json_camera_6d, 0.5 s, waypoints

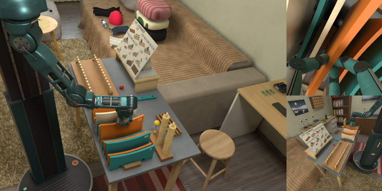R -115 161 1438, -11 74 66, 38 65 -66, 5, tips 0 -19 152, 5 3 151, -6 4 148. Base. Camera 2014, 11 -74 -66
{"arm": {"position": [-0.115, 0.161, 1.438], "rotation": [0.916, -0.179, 0.358, 0.383, 0.650, -0.656], "gripper": 0.005, "thumb": [0.000, -0.019, 0.152], "index": [0.005, 0.003, 0.151], "middle": [-0.006, 0.004, 0.148]}, "base": [0.000, 0.000, 0.000]}

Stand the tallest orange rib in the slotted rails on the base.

{"arm": {"position": [-0.095, 0.123, 1.413], "rotation": [0.915, -0.191, 0.356, 0.390, 0.649, -0.653], "gripper": 0.006, "thumb": [0.000, 0.004, 0.140], "index": [-0.018, -0.010, 0.132], "middle": [0.010, -0.005, 0.136]}, "base": [0.000, 0.000, 0.000]}
